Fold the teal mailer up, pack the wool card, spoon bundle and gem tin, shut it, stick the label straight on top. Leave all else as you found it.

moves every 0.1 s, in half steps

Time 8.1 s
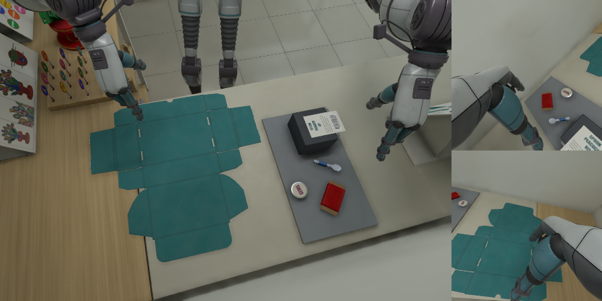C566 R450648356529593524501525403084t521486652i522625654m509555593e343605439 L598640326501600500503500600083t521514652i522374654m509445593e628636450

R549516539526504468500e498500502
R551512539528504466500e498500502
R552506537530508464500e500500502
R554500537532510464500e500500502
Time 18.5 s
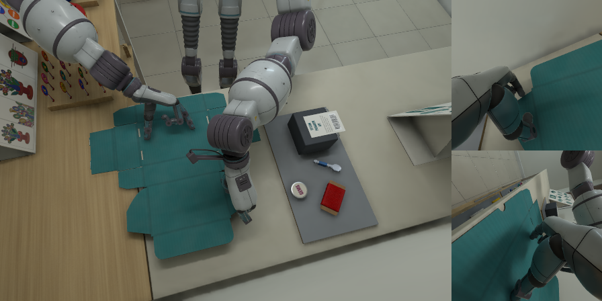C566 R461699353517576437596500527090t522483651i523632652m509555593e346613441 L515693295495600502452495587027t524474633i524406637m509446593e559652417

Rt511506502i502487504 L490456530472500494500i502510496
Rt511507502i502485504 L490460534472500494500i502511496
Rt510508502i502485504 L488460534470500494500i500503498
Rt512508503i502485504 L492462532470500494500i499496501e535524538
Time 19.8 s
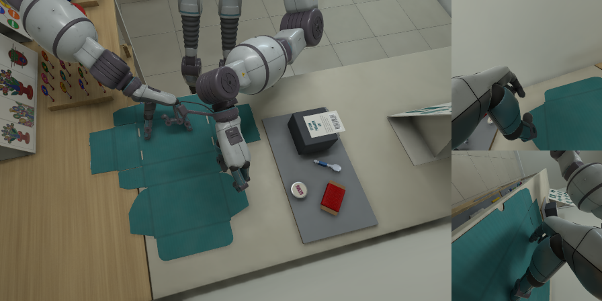C566 R461698353517576437597500526084t522485651i521623654m509555593e345613442 L511678306503594467453531583025t524474633i525410635m509446593e570663432

Rt507511503
Rt507511503
Rt507512503i505490502 L498504496
hold
Rt507512503
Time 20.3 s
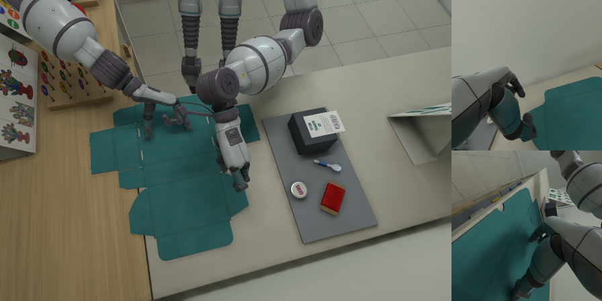C566 R461698353517576437597500526083t522486651i522624654m509555593e345613442 L511678306503594467453531583025t524474633i525410635m509446593e570663432

hold
Rt506512503
Ri505489503
hold
Rt506512503
hold
Rt505511503
hold
Rt505509502
Rt505507501
Rt505506501
Rt505505501
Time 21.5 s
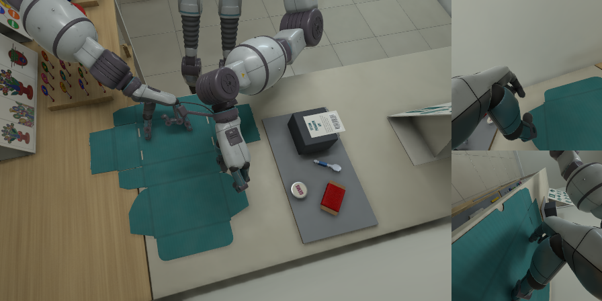C566 R461698353517576437597499525081t520487651i522623654m509555593e345613442 L511678306503594467453531583025t524474633i525410635m509446593e570663432

Rt506504500
hold
hold
Rt508504502
Rt507504502
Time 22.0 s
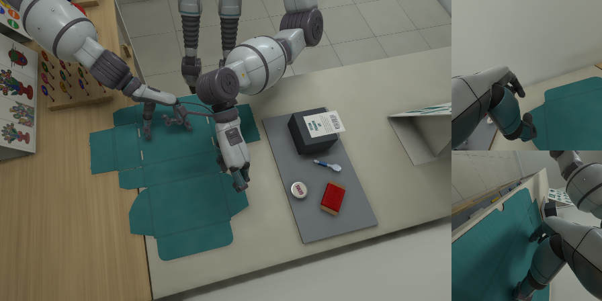C566 R461698353517576437597499526081t520487651i522623655m509555593e345613442 L511678306503594467453531583025t524474633i525410635m509446593e570663432

Rt506505502
Rt506505501
hold
hold
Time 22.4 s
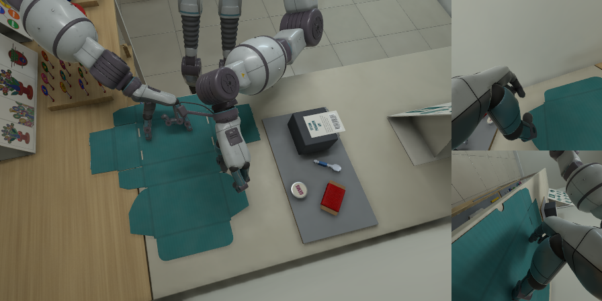C566 R461698353517576437597499526080t520488651i522623655m509555593e345614442 L511678306503594467453531583025t524474633i525410635m509446593e570663432

hold
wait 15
L500506494502500500500
L504518480514500504500
L511532462526500506500
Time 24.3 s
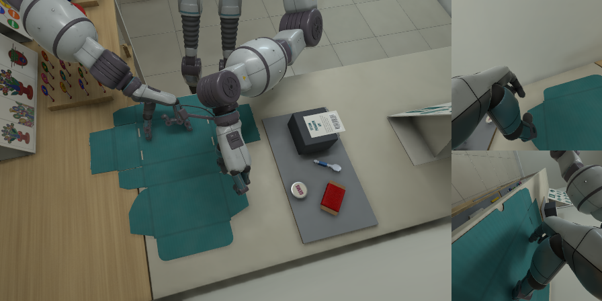C566 R461698353517576437597499526080t520489651i522623655m509555593e345614442 L512680305502595470453528584025t524474633i525410635m509446593e569663431

L513538450534498506500
L513542452536498506500
L513540452536500508500
L513542454534500508500
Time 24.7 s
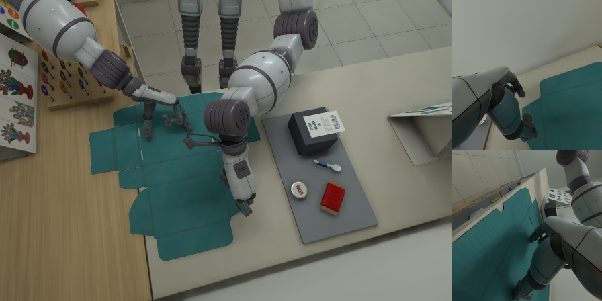C566 R461698353517576437597499525080t520489651i522623655m509555593e345613442 L515689296496600497451501587025t524474633i525410635m509446593e562656421

L511544458534498506500
L506550466532498506500
L504554478520500504500e476472470
L504556490508500502500
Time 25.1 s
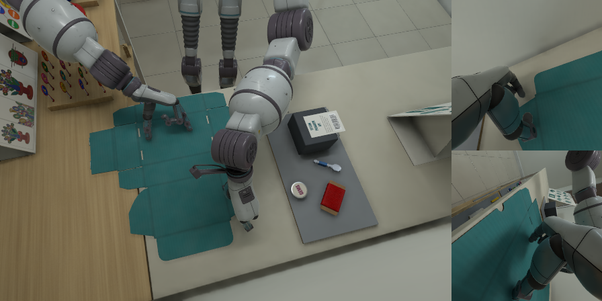C566 R461698353517576437597499525080t520489651i522623655m509555593e345613442 L516699291492598515451482585025t524474633i525410635m509446593e555647411

L502546498
L498532498
L498516498
hold
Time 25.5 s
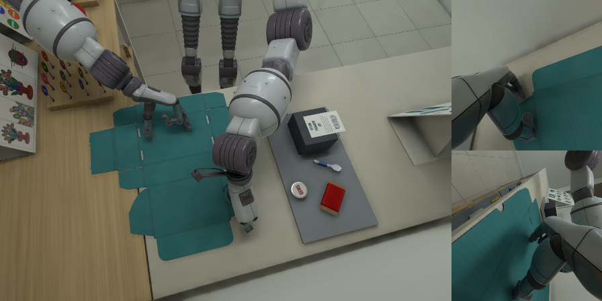C566 R461698353517576437597499525080t520489651i522623655m509555593e346614442 L516703291491599514450483585025t524474633i525411634m509446593e554648412

hold
hold
Li499498502
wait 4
Li499497502
hold
hold
hold
Li499497503
hold
hold
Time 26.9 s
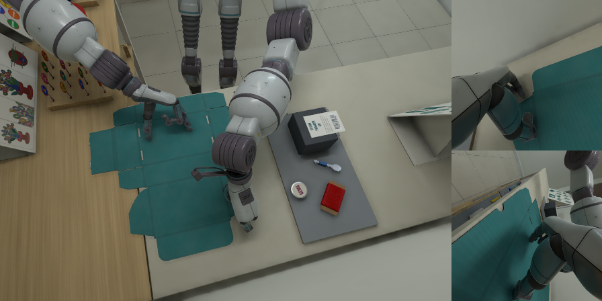C566 R461698353517576437597499525080t520489651i522623655m509555593e345614442 L516702291492599514450484585025t524474633i525411635m509446593e554648412

Li499496502
L498514508
L496514514
L496514520
L496514520
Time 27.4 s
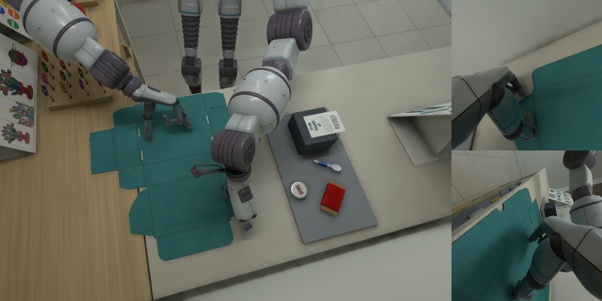C566 R461698353517576437597499525080t520489651i522623655m509555593e345614442 L516702293491599513451484585026t524474633i524408635m509446593e555650413

L496514514
Li500500502
L500516504
Li500502501
Li500503501
hold
Li500504501
hold
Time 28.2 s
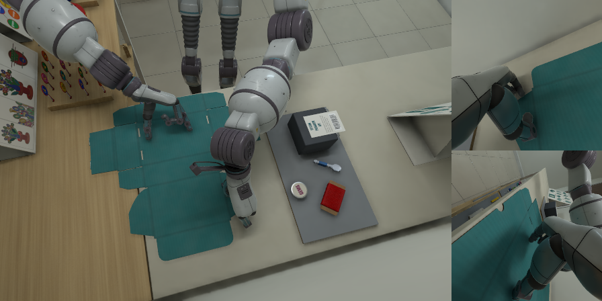C566 R461698353517576437597499525080t520489651i522623655m509555593e345614442 L515702294491599513451484586027t524474633i525407636m509446593e555651414

Li500505500
Li500505500
Li500506500
hold
Li500506500
Li500506500
Li500507500
hold
hold
Li501507499
hold
Li501508499
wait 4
Li500508499
hold
hold
hold
Li501509498
hold
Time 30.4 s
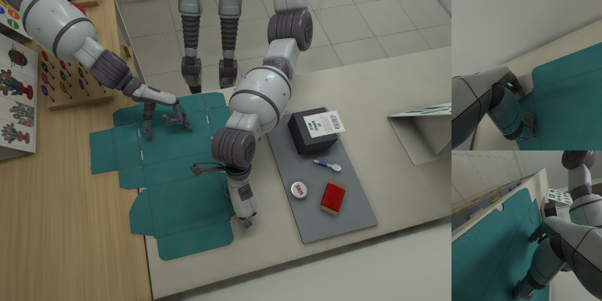C566 R461698353517576437597499526080t520489651i522623655m509555593e345613442 L516702294491599514451484585026t524474633i525409635m509446593e555651414

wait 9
Ri504490503
Li501509499
Ri504490502
Ri504491502
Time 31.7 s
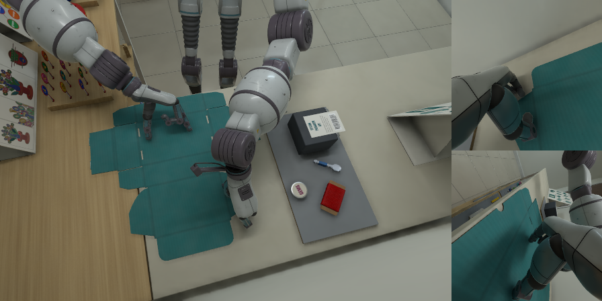C566 R461698353517576437597499526079t520489651i522622655m509555593e345613442 L516702294491599514451484585026t524474633i525409635m509446593e556651414

Ri504492502 Li501510498
L494514510
L494514514
Ri504492502 L494514516
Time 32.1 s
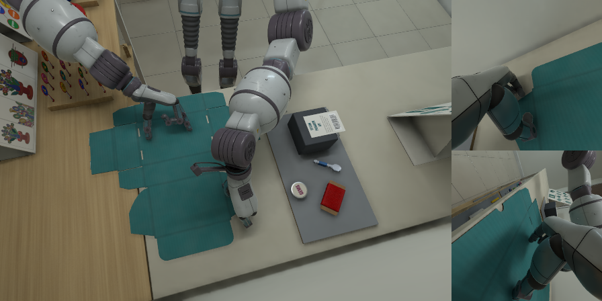C566 R461698353517576437597499526079t520489651i522622655m509555593e345613442 L516702294491599514451484585026t524474633i525409635m509446593e556651414

hold
Ri503494501
Ri503495501 L494512508
Ri503496501
hold
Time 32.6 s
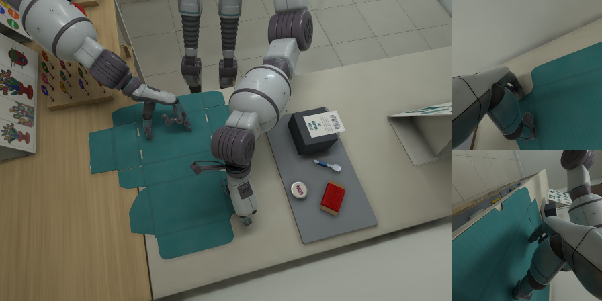C566 R461698353518576437597499526078t520490651i522621655m509555593e345613442 L516702295492599514450484585026t524474633i525409635m509446593e556651415

hold
Ri503495502
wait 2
Ri503496501
hold
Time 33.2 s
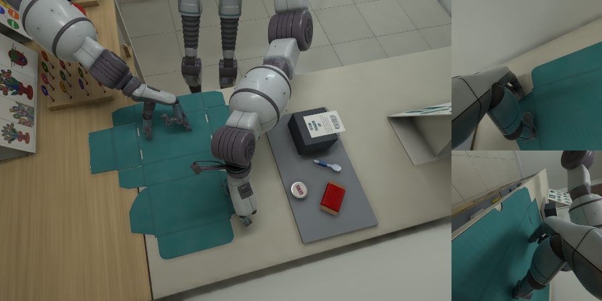C566 R461698353517576437597499526078t520490651i522620656m509555593e345613442 L516702295491599514451484585026t524474633i525409635m509446593e556651415

Ri503498500
Ri503499500 Li501510497
hold
hold
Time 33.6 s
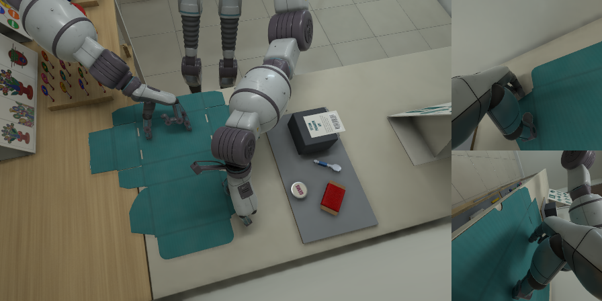C566 R461698353517576437597500526078t520490651i522622655m509555593e345613442 L516702295491599514451484585026t524474633i525410635m509446593e556651415

Ri503497501
hold
Ri503496502
Ri503495502
hold
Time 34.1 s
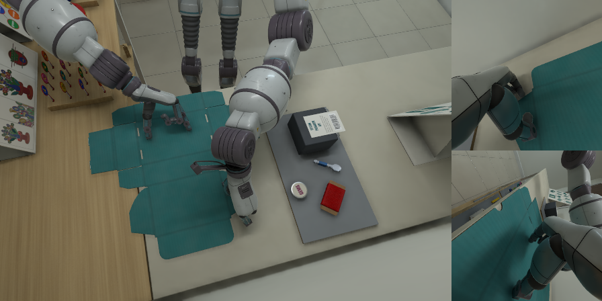C566 R461698353517576437597500526078t520490651i522621655m509555593e345613442 L516702295491599514450484585026t524474633i525410635m509446593e556651415

hold
Ri503496501
Ri503497501
hold
Ri503497501
hold
Ri504498501
hold
hold
Ri503499500
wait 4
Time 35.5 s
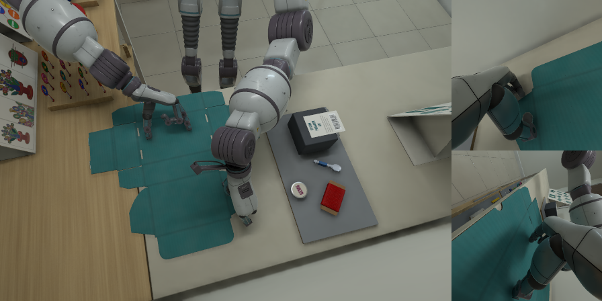C566 R461698353517576437597500526078t520490652i522622654m509555593e345613442 L516702295491599514450484585026t524474633i525410635m509446593e556651415

Ri504497501
hold
Ri504496502
Ri504495502
Ri504494502
hold
L494510508
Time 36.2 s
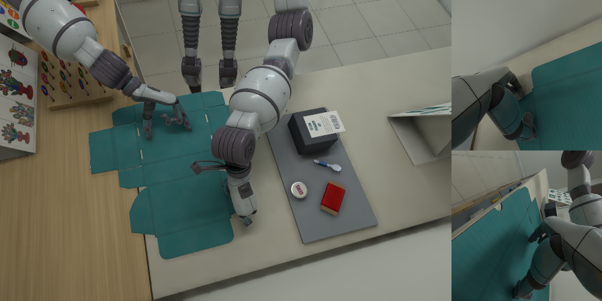C566 R461698353517576437597500526078t520490651i522621655m509555593e345613442 L516702295491599514450484585026t524474633i525410635m509446593e556651415

L494504510502498500500
L496496512
L494484512
Ri503495501 L494476512498500500500
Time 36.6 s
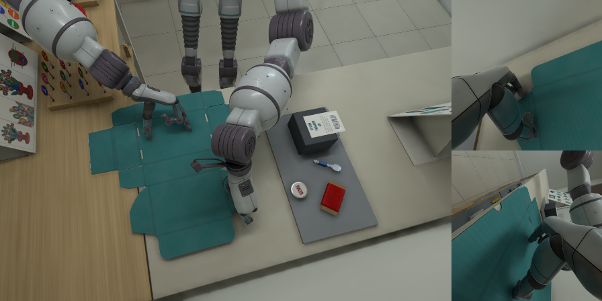C566 R461698353517576437597499526078t520490651i522621655m509555593e345613442 L516699296491599514450484585026t524474633i524408636m509446593e557652415

L492472512492500498500i502512496
L490470516484500496500
Ri503494502 L488464522476500494500
L486462528472500494500e536528536
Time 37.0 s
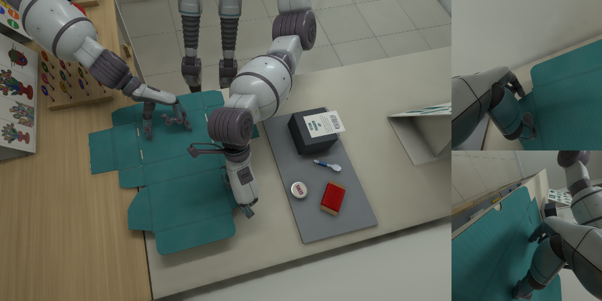C566 R461698353517576438597499526078t520490651i522621655m509555593e345613442 L516691298495600500449497586026t524474633i524408636m509446593e560655419

Ri502493502 L486462534472500492500
L485466538472502492500i502513496
L483468542472502494500
L481472546472502494500i502514495
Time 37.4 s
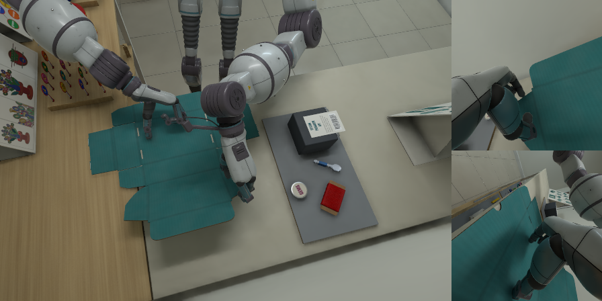C566 R461698353517576437597500526078t520489651i522621655m509555593e345613442 L514682304500598479449518584026t524474633i525409635m509446593e567660427

Ri503494502 L481474546470502494500
Ri503495501 L484482536476502494500
L486498522
Ri504496501 Li501509498
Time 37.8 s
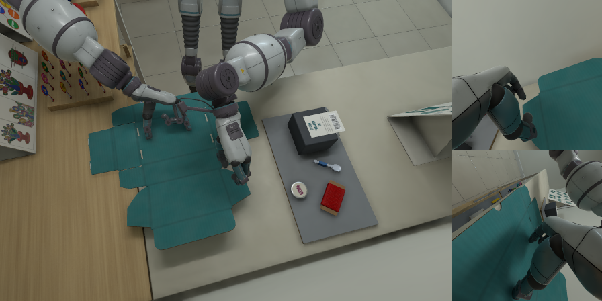C566 R461698353517576437597500526078t520490651i521621655m509555593e345613442 L512678310504594467450531581020t524474633i527421631m509446593e570664434

Li499495502
L500502496i498490504
L502504498i498490503
hold
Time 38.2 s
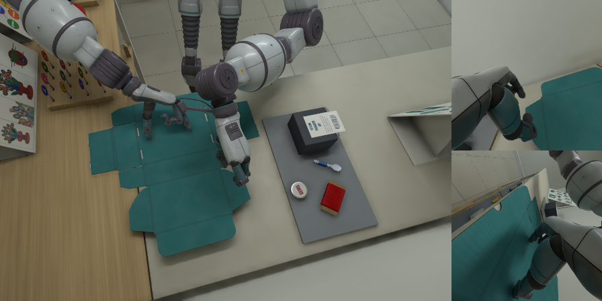C566 R461698353517576437597500526078t520490652i522622655m509555593e345613442 L512678309504594467451531581025t524474633i525411635m509446593e570664434

L502506498
L502508496
hold
Ri503494502
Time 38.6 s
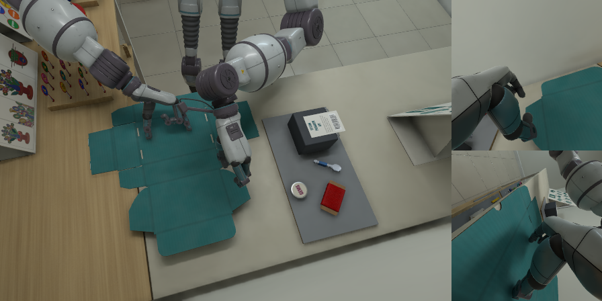C566 R461698353517576437597500526078t520490652i522622655m509555593e345613442 L512678309504594467451531581025t524474633i525410635m509446593e571664434

L500504498
hold
hold
Ri503495501
Ri503496501
hold
Ri504496501
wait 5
Ri503495502
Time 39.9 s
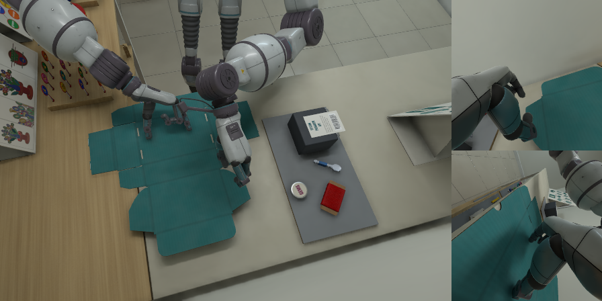C566 R461698353517576437597500526078t520490652i522622655m509555593e345613442 L512678310504594467451531581025t524474633i525410635m509446593e571664434

Ri503494502
L502504496t500501500i500499500
L516504492504502512500t500505504i499495504
L536504488506504526500t497508510i498492510e538500515
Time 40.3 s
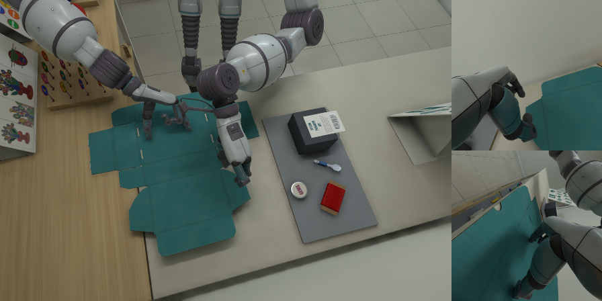C566 R461698353517576437597500526078t520490652i522622655m509555593e345613442 L513678309501595467450529582027t524475634i524409636m509446593e572664434

L550504487508506536500t496510515i497490514e552498521
Ri504495501 L552504487507506538500t496506513i498493512
L552504487509508538500t497504507
Ri504496501 L550508487509508538500t500502502
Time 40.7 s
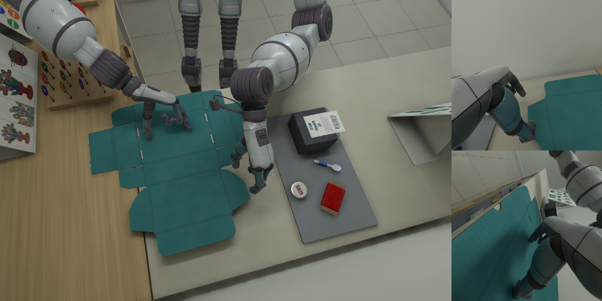C566 R461698353517576437597500526078t520490651i522622655m509555593e345613442 L522679308476593473449512585043t520485650i521398651m509446593e581664439

L548514489507506538500t499501500
Ri504495502 L542526493507506538500t501501500
L534536498507506538500t502499500
Ri504494502 L524544500507508540500t502499500
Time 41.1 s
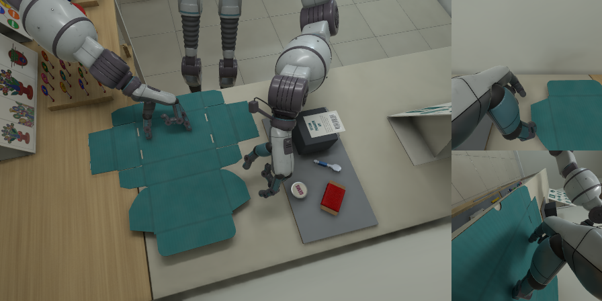C566 R461698353517576437597500526078t520490651i522621655m509555593e345613442 L529682307451585479452494588043t520486650i522398652m509446593e588665444

L514550504509508538500t501500500
L508550506507506538500t500501500
L502554508508504534500e508510526
Ri503495501 L498560508506504528500
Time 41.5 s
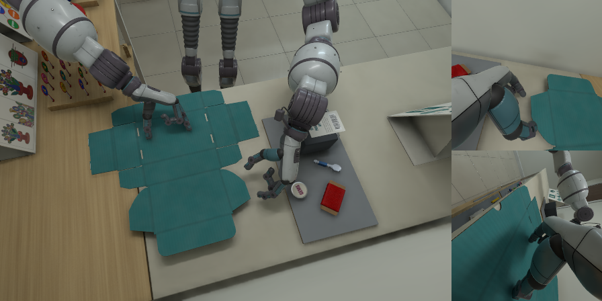C566 R461698353517576437597500526078t520490651i522621655m509555593e345613442 L530691309430570485460478589043t521486650i522398652m509446593e590666450

L484546502502502520500
Ri504496501 L466528496498498516500
Ri504496501 L456510491496496512500
L456508491496496510500
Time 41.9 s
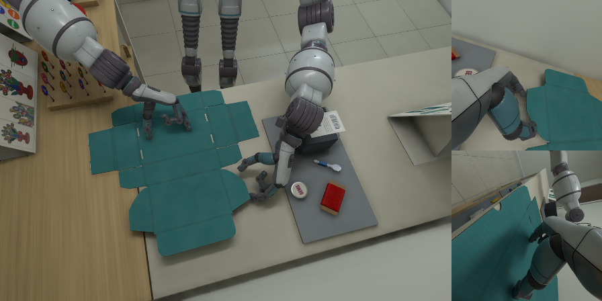C566 R461698353517576437597500526078t520490651i522622655m509555593e345613442 L524696309422561485463474589043t521486650i522398652m509446593e586669452

Ri504495502 L456504493496496510500
Ri504494502 L458502495498498510500
L468502498
hold
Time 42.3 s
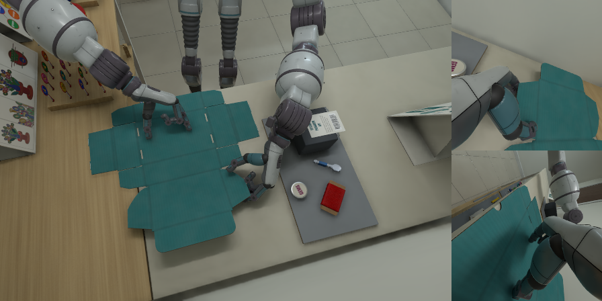C566 R461698353517576437597500526078t520490651i522621655m509555593e345613442 L516696309419556483463474589043t521486650i522398652m509446592e581672452

hold
L496504498500500500500
Li500500499
hold
L496502496500500500500
Lm500500501
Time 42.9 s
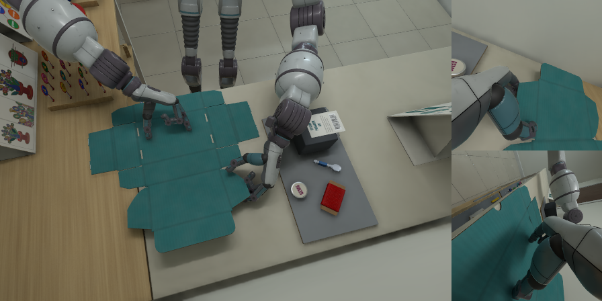C566 R461698353517576437597500526078t520490651i522621655m509555593e345613442 L516696309419556482463474589043t521486650i521398651m509446592e580672453

hold
L496504498
hold
Lt498500501i500500501
hold
Lt500501500m499501501
hold
hold
Lt501500500
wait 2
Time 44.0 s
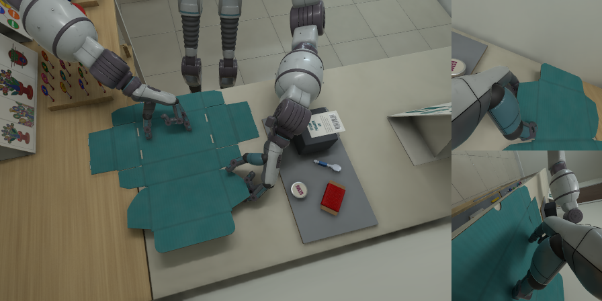C566 R461698353517576437597500526078t520490651i522621655m509555593e345613442 L516696309419555482463474589044t521486650i521397652m508446593e580672453

Lm501500500
hold
hold
Li500501500
Lm500499500
hold
hold
Lm500500501
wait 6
Li501501499
hold
hold
Lm500501501
hold
L492498502500500502500i500499501
Ri504495501 L480484514498500506500
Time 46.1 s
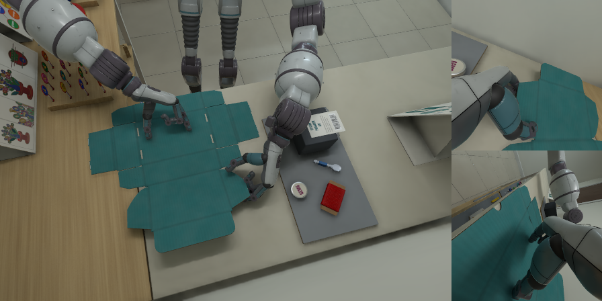C566 R461698353517576437597500526078t520490651i522621655m509555593e345613442 L516695309418555482463474589044t522486650i522398651m509446593e580672453

L474472530498500514500i499499501m499500501
L473470542498500524500
L481468544498502526500i500501500
Ri504495502 L486462536502504522500
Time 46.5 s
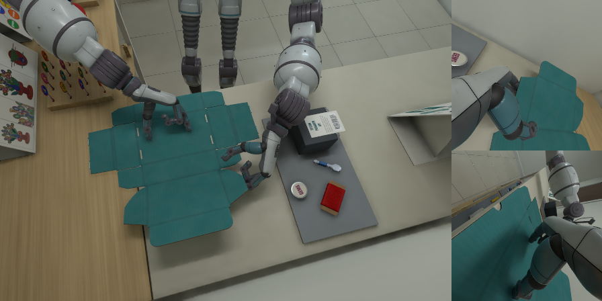C566 R461698353517576437597500525078t520489651i522621655m509555593e345613442 L513688316412544480466471590044t522486650i521396652m508446594e581675461

Ri504494502 L488452528506508514500
L490450526508510510500i500503500m501500500
L490448530508512508500
Ri505494502 L490452534510512510500m501500499
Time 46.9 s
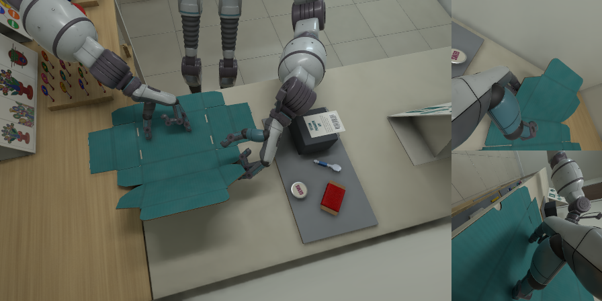C566 R461698353517576437597500525078t520490651i521620655m509555593e345613442 L511678322408537486472465590045t522486650i521395652m509446594e584674462

L490454538508512510500i501505500
L489458542506510510500
L487464546502508508500i501506500m499499500
Ri505495501 L485470550498508506500
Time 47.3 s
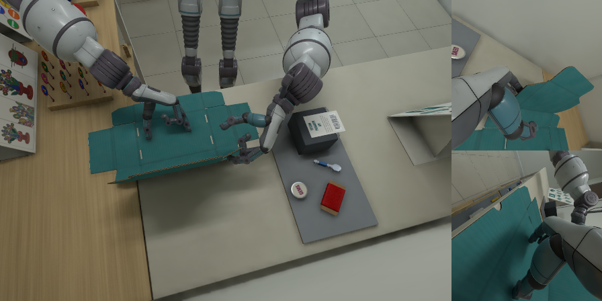C566 R461698353517576437597500525078t521490651i522620655m509555593e345613442 L509669331405532492479460589044t522486650i521396652m509446592e588674465

Ri505496501 L483476554492506504500
L483480558488506500500i502505500
L483488554488506498500
L485494542488504498500
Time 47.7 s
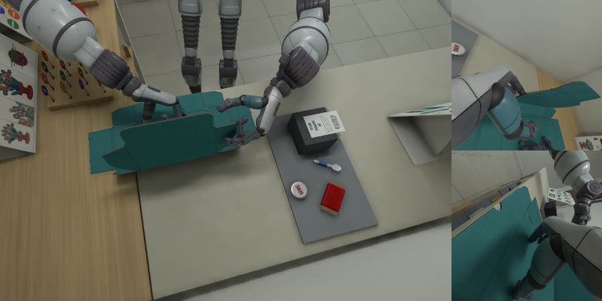C566 R461698353517576437597500525078t521490651i522621655m509555593e345613442 L507665342405531493482467593044t522486650i522398652m508445592e590676474

L492500512
L500508468506502502500
L509516436514502504500i500504500m501500501
Ri505495502 L511526426516500502500
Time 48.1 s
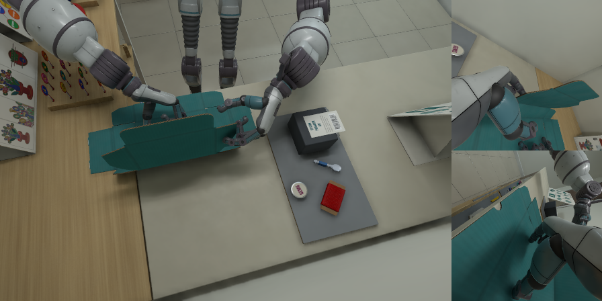C566 R461698353517576437597500525078t521489651i522620655m509555593e345613442 L507665339405530493482465592043t522486650i522399652m508445592e589675471

L509538432512498500500i499502499
L505548438508498498500m500500502
L497558450504498496500i499500500
Ri506496501 L484562470502496494500i499499500
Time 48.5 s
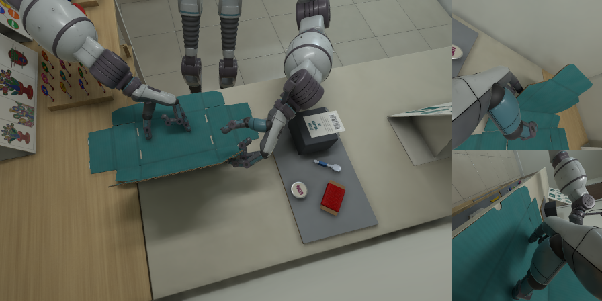C566 R461698353517576437597500525078t521490651i522620655m509555593e345613442 L510673327405531494481460590043t522486650i521400651m509446593e587673462

L472566490500496494500
Ri506497501 L462568505498496494500i500499500
L464560514m499500501
L466554522
